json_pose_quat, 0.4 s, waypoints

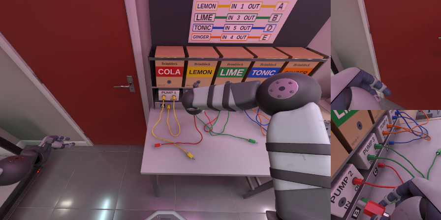R 633 -156 201, 82 26 -51, 1 -90 -43, 5, tips 13 27 104, 14 52 105, 6 38 53, -8 36 46. L 402 411 188, 53 -37 -77, -57 -82 0, 16, tips 13 -19 104, 13 -60 105, 6 -36 63, -8 -34 55. Base. Head 0 45. Camera 135 3 648, 71 0 -71, 0 -100 0
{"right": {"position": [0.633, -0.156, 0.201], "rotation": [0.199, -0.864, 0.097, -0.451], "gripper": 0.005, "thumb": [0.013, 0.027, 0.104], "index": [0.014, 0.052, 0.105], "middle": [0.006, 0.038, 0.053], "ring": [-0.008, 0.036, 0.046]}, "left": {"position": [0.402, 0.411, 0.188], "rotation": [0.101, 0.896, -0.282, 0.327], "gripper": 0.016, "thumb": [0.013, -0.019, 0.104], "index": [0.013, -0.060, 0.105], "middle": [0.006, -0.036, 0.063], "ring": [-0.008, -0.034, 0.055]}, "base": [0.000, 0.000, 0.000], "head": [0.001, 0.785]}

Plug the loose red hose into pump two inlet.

{"right": {"position": [0.697, -0.167, 0.143], "rotation": [0.270, -0.888, 0.123, -0.351], "gripper": 0.000, "thumb": [0.018, 0.054, 0.092], "index": [0.018, 0.027, 0.093], "ring": [-0.008, 0.035, 0.047]}, "left": {"position": [0.402, 0.410, 0.189], "rotation": [0.103, 0.898, -0.275, 0.328], "index": [0.013, -0.059, 0.105], "middle": [0.006, -0.037, 0.062], "ring": [-0.008, -0.034, 0.057]}}
